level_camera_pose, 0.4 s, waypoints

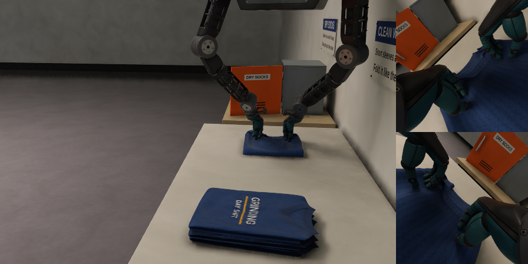R 452 592 1947, 1 100 -1, -16 1 99, 14, tips 15 32 124, 21 61 126, 4 61 126, -13 62 121. L 301 588 1974, 0 100 -1, -46 -1 -89, 14, tips 15 -32 125, 21 -61 126, 4 -61 126, -13 -62 122. Base. Camera 1419, 0 27 96, 100 0 0
R613648737501600499484501599014t500500500i500500500m500500500r500500500 L575647744500600499454499411014t500500500i500500500m500500500r500500500 B500500500

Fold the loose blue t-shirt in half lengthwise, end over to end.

R613648737500600501484499599021t500495500i500504500m500503500r500503500 L575648744501600502454502411020t500503500i500496500m500497500r500497500
